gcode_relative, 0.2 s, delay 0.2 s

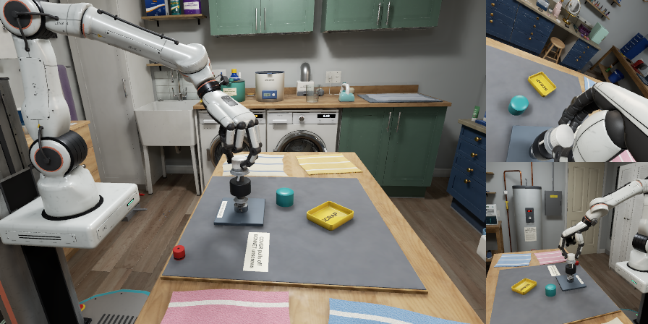R 582 33 1045, -2 0 -100, 87 -49 -2, 35, tips 22 37 177, 34 94 178, 9 92 178, -14 57 83, -30 58 75. Camera 698 -741 1331, -12 93 -35, 99 12 -3

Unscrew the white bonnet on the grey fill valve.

G91 G1 X0.4 Y-0.7 Z0.6 A-0.1 B0.0 C9.5 S20.0
M100 (thumb) -0.2 -1.2 0.6
M100 (index) -0.7 -1.2 -0.8
M100 (ring) 0.4 1.6 -1.2
M100 (little) -0.5 0.9 -1.6
